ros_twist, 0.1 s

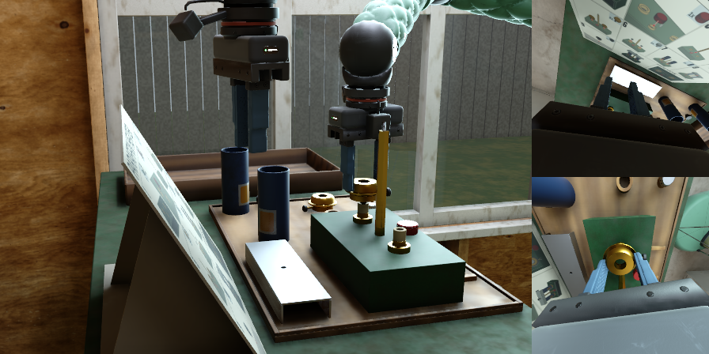R 727 242 137, 0 0 -100, -82 -58 0, 47. L 852 512 252, 0 0 -100, 61 -79 0, 29. Camera 690 1215 388, 19 -95 -24, -98 -20 -1

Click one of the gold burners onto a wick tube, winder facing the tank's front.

right_twist: {linear: {x: -0.007, y: -0.003, z: -0.026}, angular: {x: 0.00, y: 0.00, z: 0.00}}
right_gripper: {position: 0.036}
left_twist: {linear: {x: 0.000, y: 0.000, z: 0.000}, angular: {x: 0.00, y: 0.00, z: 0.00}}
left_gripper: {position: 0.029}
